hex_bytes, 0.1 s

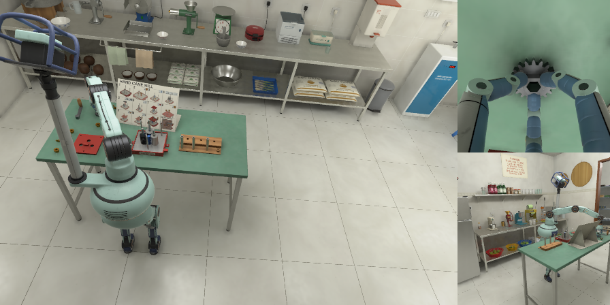R -765 1413 1628, 0 100 0, 95 1 -31, 20, tips 0 -17 146, 15 9 146, -17 10 146. Base. Camera 1437, 8 73 68, 99 -11 0

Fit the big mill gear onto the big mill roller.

7EF8207757FF80080BF62800800800800800800800800800800800800
